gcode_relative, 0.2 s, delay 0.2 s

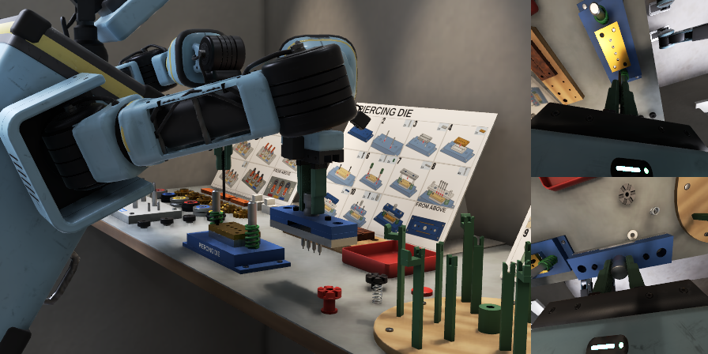R 436 -237 143, 1 0 -100, 8 -100 0, 24. L 417 76 173, 1 0 -100, -87 49 0, 4. Base. Camera -185 -1345 384, 43 89 -15, 90 -44 0

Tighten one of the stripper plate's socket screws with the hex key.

T1 G91 G1 X0.0 Y0.0 Z0.0 A0.0 B0.0 C0.0 S0.3
T2 G91 G1 X-1.9 Y-0.5 Z-6.0 A0.0 B-0.2 C-0.4 S0.4
